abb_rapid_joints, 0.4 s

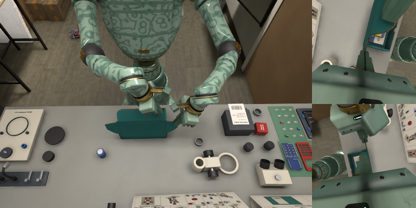R joints 69 -5 -42 63 96 -120 0, 549 68 1032, 0 40 -92, 100 0 1, 0. L joints 63 28 -51 76 108 -106 -18, 559 142 952, 2 -39 -92, -100 -4 -1, 2. Torso joints 360. Base. Camera 918 51 1683, -52 1 -85, 2 100 0
T_ROB_R: MoveAbsJ [69.2,-5.5,-41.6,63.5,96.1,-120.3,0.2], vmax, fine, tool0;
T_ROB_R: g_MoveTo 0.0;
T_ROB_L: MoveAbsJ [63.1,27.7,-51.5,76.3,107.6,-105.7,-17.6], vmax, fine, tool0;
T_ROB_L: g_MoveTo 1.7;
Set_torso [360.4];
Set_base [0.0,0.0,0.0];

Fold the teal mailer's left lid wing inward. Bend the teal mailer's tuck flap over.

T_ROB_R: MoveAbsJ [63.6,-3.6,-43.6,70.3,94.6,-119.3,2.3], vmax, fine, tool0;
T_ROB_R: g_MoveTo 0.7;
T_ROB_L: MoveAbsJ [63.1,27.4,-51.5,75.6,107.1,-105.3,-17.8], vmax, fine, tool0;
T_ROB_L: g_MoveTo 0.0;
